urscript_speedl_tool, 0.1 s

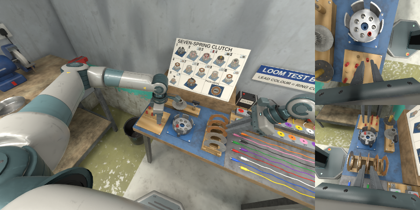R 347 516 318, -45 87 21, 43 0 90, 18. L 9 585 420, 0 100 0, -13 0 -99, 23. Base. Camera 633, 0 74 68, 100 0 0

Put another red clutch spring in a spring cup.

speedl(in_tool([0.000, 0.000, 0.000, 0.00, 0.00, 0.00]), a=5) # right
rq_move(219) # right
speedl(in_tool([0.003, 0.008, 0.044, 0.00, 0.00, 0.00]), a=5) # left
rq_move(208) # left
set_base([0.000, 0.000, 0.00])
